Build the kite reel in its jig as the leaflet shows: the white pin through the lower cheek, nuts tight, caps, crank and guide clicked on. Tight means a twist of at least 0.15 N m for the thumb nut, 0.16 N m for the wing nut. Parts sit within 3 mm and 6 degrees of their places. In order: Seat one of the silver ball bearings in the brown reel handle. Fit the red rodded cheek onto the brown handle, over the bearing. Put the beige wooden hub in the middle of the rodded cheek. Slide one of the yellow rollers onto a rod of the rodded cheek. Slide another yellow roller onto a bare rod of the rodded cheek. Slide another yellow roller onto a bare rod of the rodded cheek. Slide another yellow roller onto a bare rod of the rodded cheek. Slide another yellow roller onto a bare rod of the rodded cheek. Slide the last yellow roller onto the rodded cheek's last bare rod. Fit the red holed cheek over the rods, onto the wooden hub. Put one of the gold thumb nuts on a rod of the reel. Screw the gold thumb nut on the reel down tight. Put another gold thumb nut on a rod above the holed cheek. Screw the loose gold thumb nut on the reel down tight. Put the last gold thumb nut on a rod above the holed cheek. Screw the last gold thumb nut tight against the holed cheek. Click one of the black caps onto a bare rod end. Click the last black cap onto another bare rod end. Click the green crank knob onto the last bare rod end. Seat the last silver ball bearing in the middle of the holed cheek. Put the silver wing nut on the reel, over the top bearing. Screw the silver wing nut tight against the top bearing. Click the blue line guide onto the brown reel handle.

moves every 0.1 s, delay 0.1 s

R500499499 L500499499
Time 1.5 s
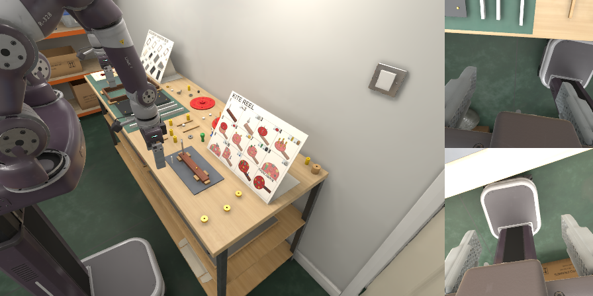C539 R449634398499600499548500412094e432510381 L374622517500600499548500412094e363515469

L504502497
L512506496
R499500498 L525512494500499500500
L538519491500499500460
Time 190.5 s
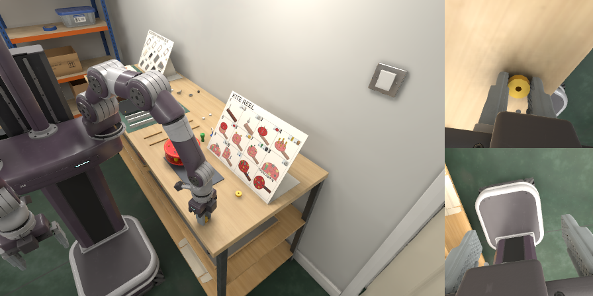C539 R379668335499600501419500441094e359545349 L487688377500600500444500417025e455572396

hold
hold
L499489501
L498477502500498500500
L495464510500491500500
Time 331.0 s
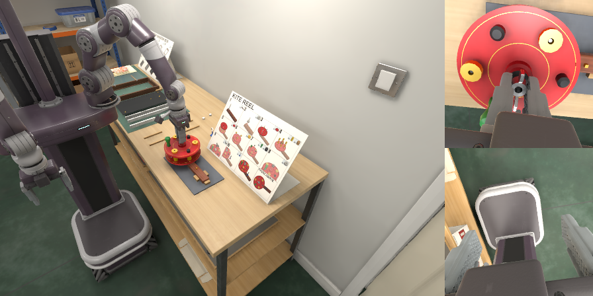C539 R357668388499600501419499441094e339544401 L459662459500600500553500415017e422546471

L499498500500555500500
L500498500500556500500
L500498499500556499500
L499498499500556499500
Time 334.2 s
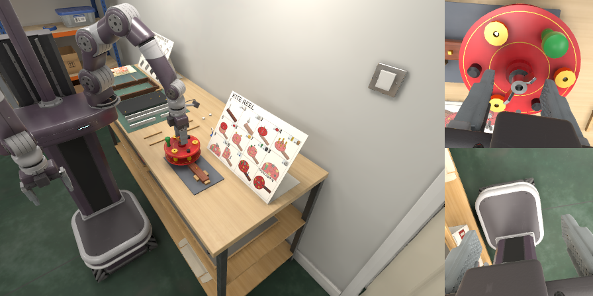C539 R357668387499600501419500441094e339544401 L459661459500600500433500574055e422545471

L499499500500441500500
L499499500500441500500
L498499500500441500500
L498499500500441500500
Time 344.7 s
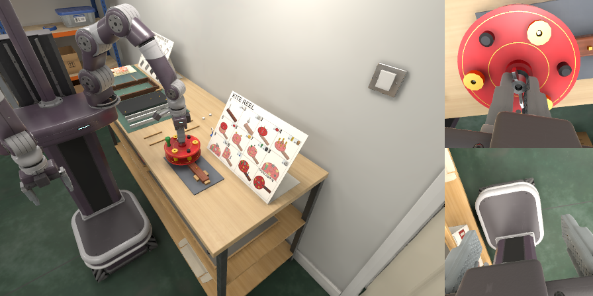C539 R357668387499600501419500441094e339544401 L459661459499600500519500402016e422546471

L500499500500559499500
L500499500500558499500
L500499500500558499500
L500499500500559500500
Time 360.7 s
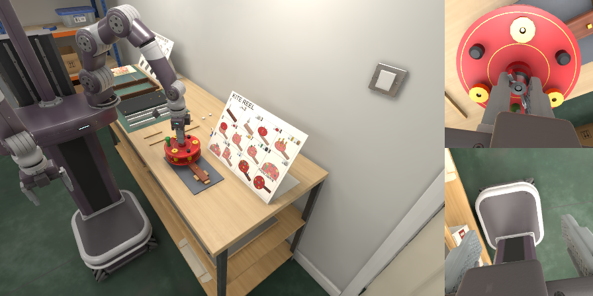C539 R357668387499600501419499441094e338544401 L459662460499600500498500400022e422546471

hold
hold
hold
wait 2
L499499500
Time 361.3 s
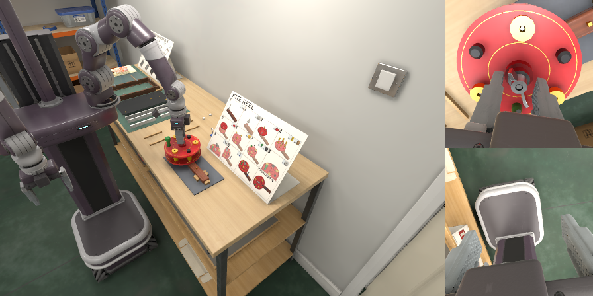C539 R357668387499600501419500441094e338544401 L459662460499600500496500400036e422546471

hold
L500499500
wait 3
L499488500
L500478502
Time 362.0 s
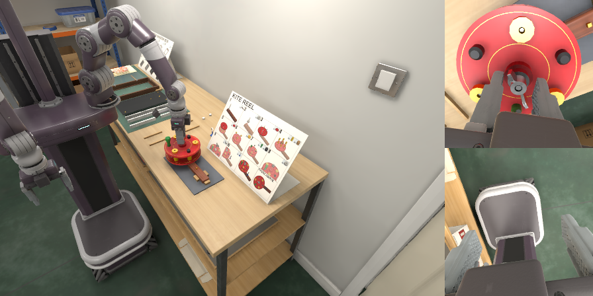C539 R357668387499600501419500441094e338544401 L459662460499600500496500400036e422547471

L505471510500505500500
L513471521500512500500
L524489534500520500500
L531512545501526500490
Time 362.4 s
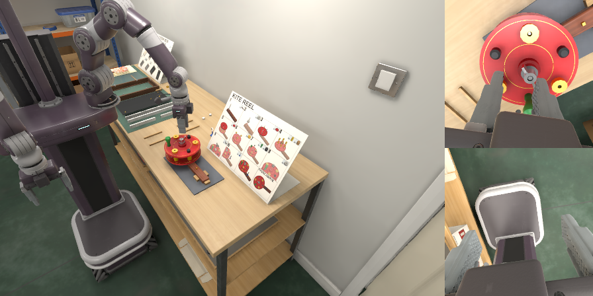C539 R357668387499600501419500441094e338544401 L464650466500600499484499401036e418541475

L535522550501530500500
L535523550501532500500
L534523550501532499500
L533523549501530498500
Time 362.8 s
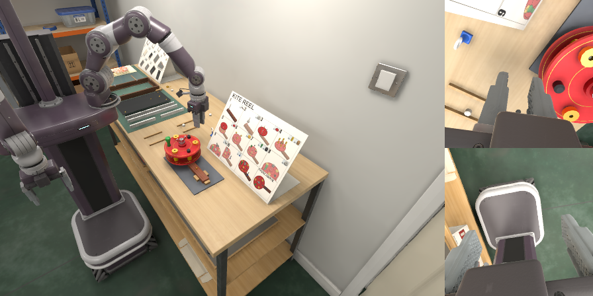C539 R357668387499600501419500441094e338544401 L479660486498600499442498418026e430550485

L528522543501525498500
L523520534501518499500
L513517520501511499500
L505514508
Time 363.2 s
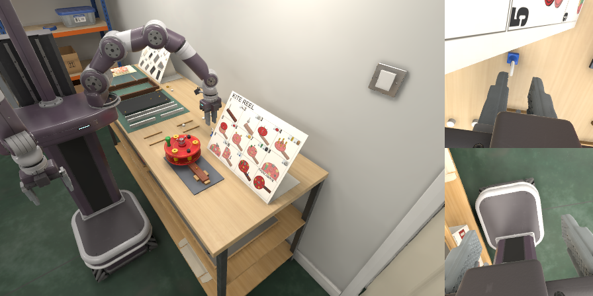C539 R357668388499600501419500441094e338544401 L491670504498600499418498443026e441564496

L500508503501501499500
L499502501
hold
hold
L499503500500498499500
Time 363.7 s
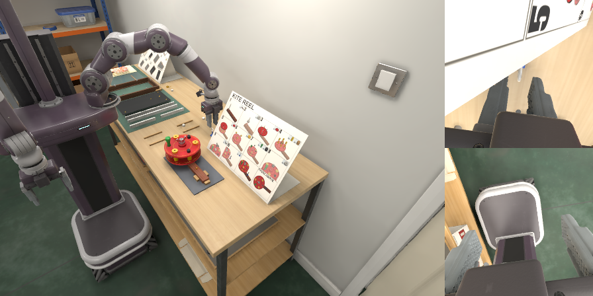C539 R357668387499600501419500441094e338544401 L491672504499600500417499444026e442566496

L499508499500497499500
L498514499500497500500
L499518499500498500500
L499515499
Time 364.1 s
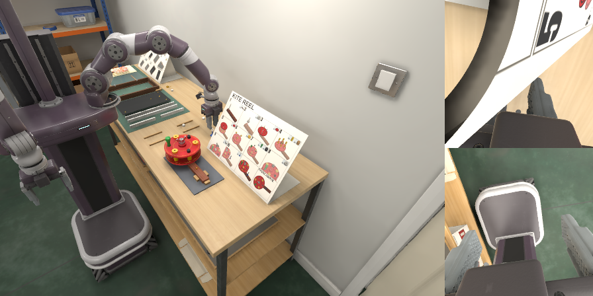C539 R357668387499600501419500441094e338544401 L491676504499600500419500441026e443568496

L499509500500499499500
hold
L498500500
hold
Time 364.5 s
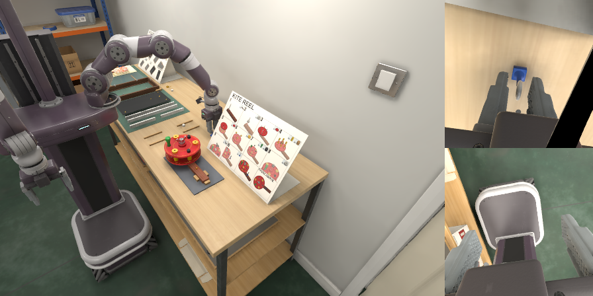C539 R357668387499600501419499441094e338544401 L491681504500600500420500440026e445572496

L499499500500500500474
hold
hold
hold
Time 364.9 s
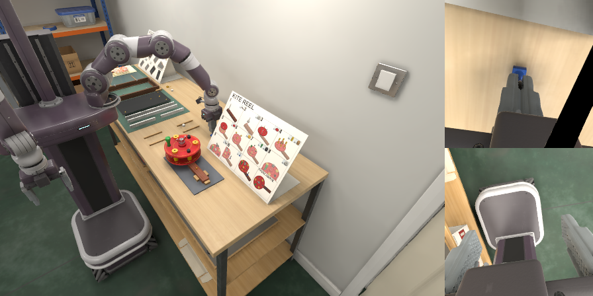C539 R357668387499600501419499441094e338544401 L491681504500600500420500440004e445572496

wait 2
L499489500
L498476500
L498459500
L498446497500497500500
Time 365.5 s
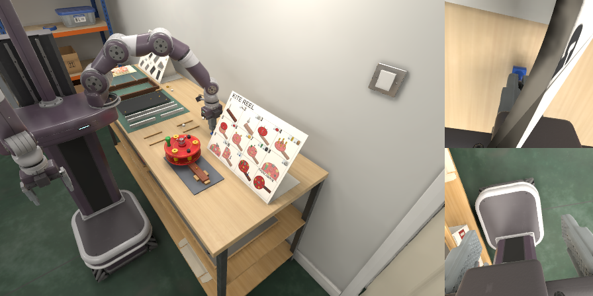C539 R357668387499600501419499441094e338544401 L491674504500600500420500440004e442565495

L496441486500487501500
L493446473499476501500
L490462459499468501500
L488478447499463501500
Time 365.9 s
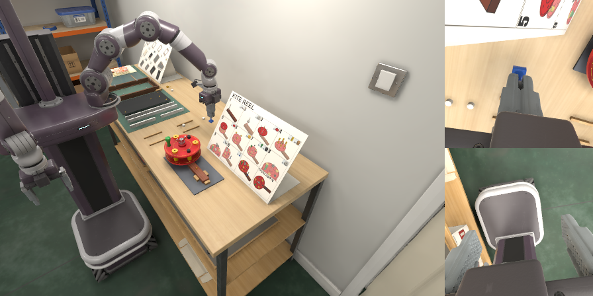C539 R357668388499600501419499441094e338544401 L490654498501600500433501426004e435553491

L488491443499461501500
L487498443499461500500
L487501444499461500500
L487500443499461500500
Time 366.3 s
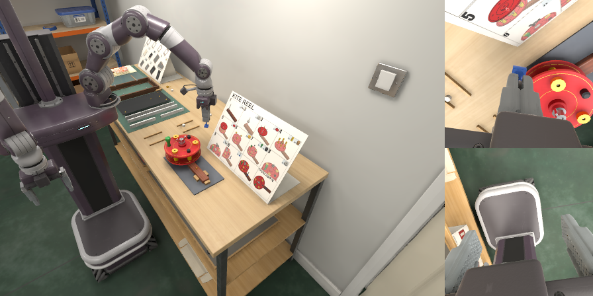C539 R357668387499600501419499441094e339544401 L485648471500600501491501400004e430548476

L486501440498462500500
L486503440498464500500
L488513446499470500500
L490524457499477500500
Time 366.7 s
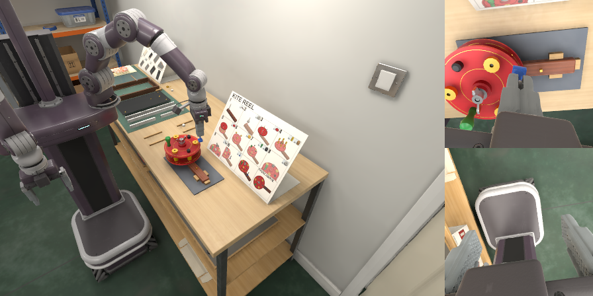C539 R357668387499600500419499441094e338544401 L480649449500600501540501408004e428549467

L495535475499487500500
L498539492
L499531499
L499519500499500499500
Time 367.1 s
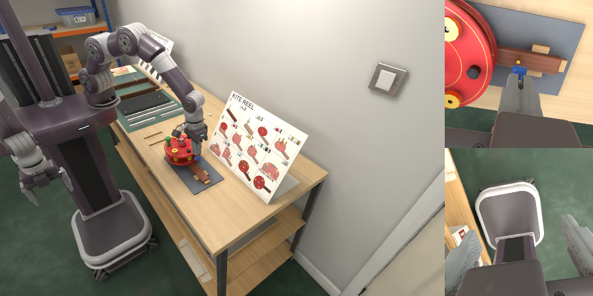C539 R357668387499600501419500441094e338544401 L478665437499600501558501419004e433560458

L498509500
hold
hold
hold
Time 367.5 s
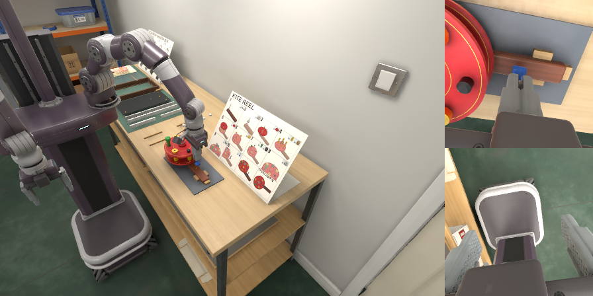C539 R357668387499600501419500441094e338544401 L478669437500600500558500419004e434561458

L496504499
L494509498
L495509499
L498506500
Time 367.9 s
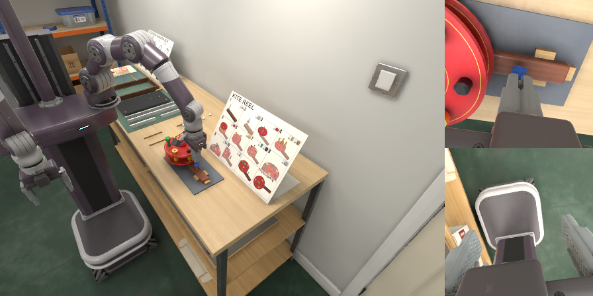C539 R357668387499600501419500441094e338544401 L477671437499600500558500419004e434562457

L498506500
L498506500
L499504500
hold
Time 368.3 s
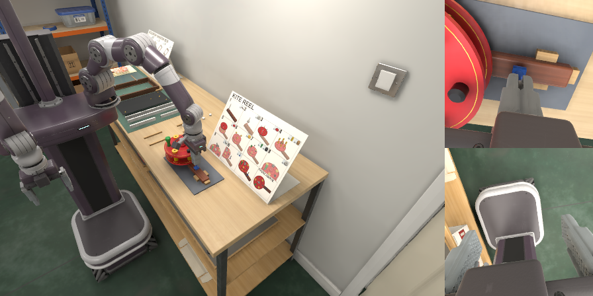C539 R357668387499600501419500441094e338544401 L476674437500600500558500419004e435564457

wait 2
L499500501
L499502501
L499504501
L499505501
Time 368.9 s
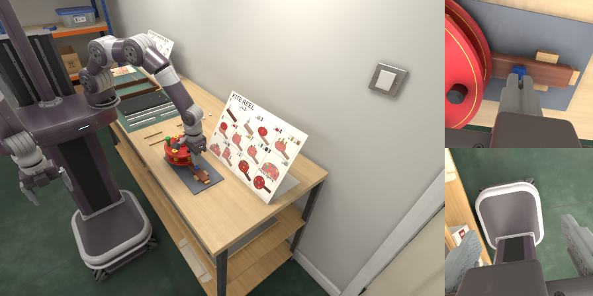C539 R357668387499600501419500441094e338544401 L476675437500600500558500419004e435565457

hold
hold
L499503501
L499500501
L499498501
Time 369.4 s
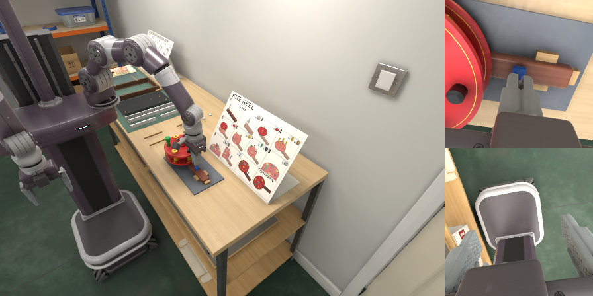C539 R357668387499600501419500441094e339544401 L476675437500600500558500419004e435565457

L499496501
hold
hold
L498497500500500500500
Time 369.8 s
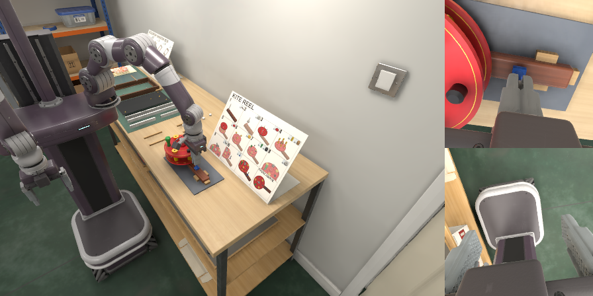C539 R357668387499600501419499441094e338544401 L477674437500600500559500419004e435564457

hold
hold
L499499500
L499501500
hold
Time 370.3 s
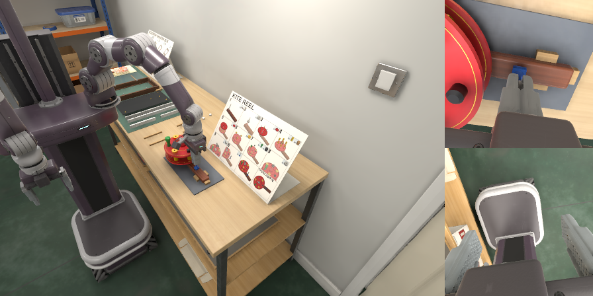C539 R357668387499600501419500441094e338544401 L476674437500600500559500419004e435565457

hold
L498500501500500500515
L498500501500500500512
L499499500
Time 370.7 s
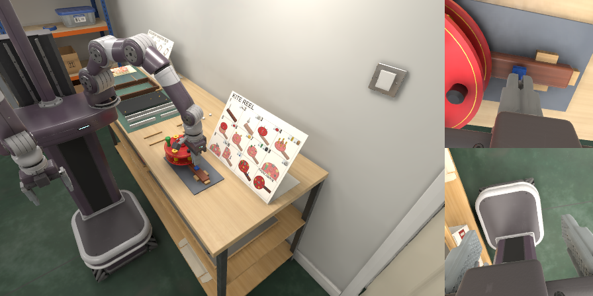C539 R357668387499600501419500441094e338544401 L476675437499600500559501419017e435565457

hold
hold
hold
L498491501
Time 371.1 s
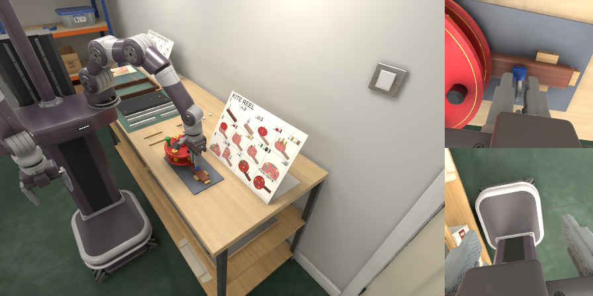C539 R357668387499600501419500441094e338544401 L476675437500600500559500419016e435565457

L498481501
L499467500
L496455501
L487452506
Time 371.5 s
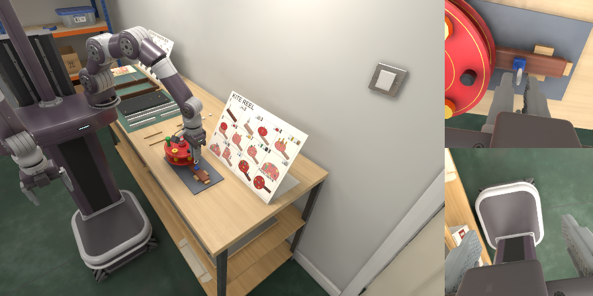C539 R357668387499600501419499441094e338544401 L476662437500600500559500419016e430556459

L477457511
L473466513
L474476513500500501540
L481485510500500501540
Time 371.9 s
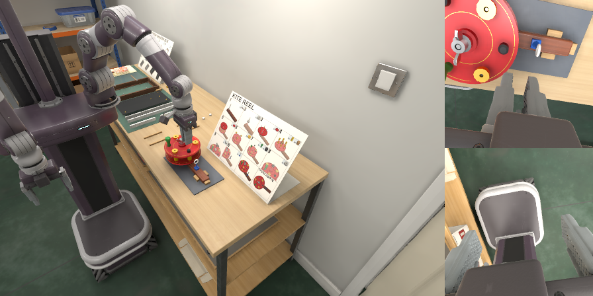C539 R357668388499600501419500441094e338544401 L467648441500600500559499419021e421546463

L488491506500500501534
L494495503
hold
L498499501
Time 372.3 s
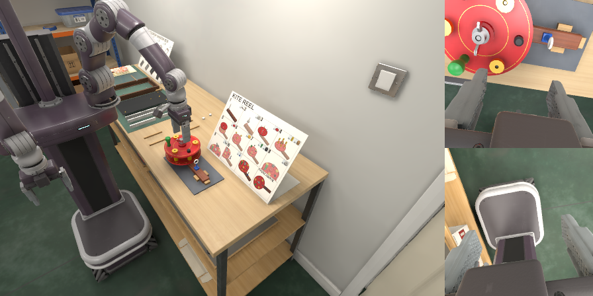C539 R357668387499600501419500441094e338544401 L463645443500600499559500419070e416541466

hold
hold
hold
hold
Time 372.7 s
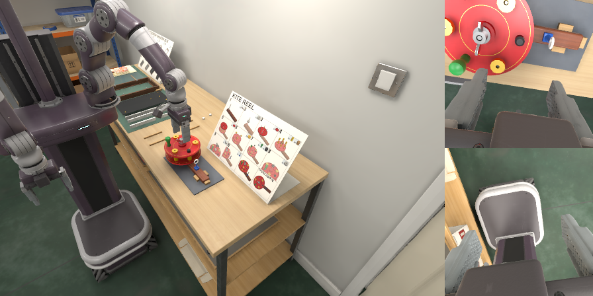C539 R357668387499600501419500441094e338544401 L463645443499600499559500419070e416541466

hold
hold
hold
hold
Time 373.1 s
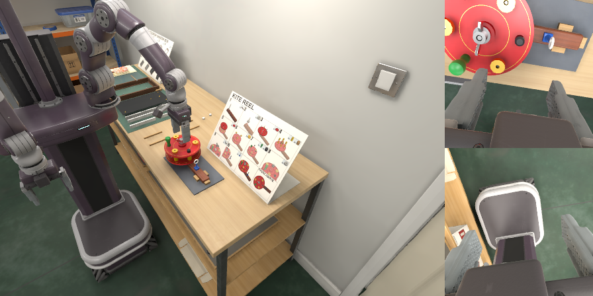C539 R357668387499600501419500441094e338544401 L463645443499600499559500419070e416541466

done
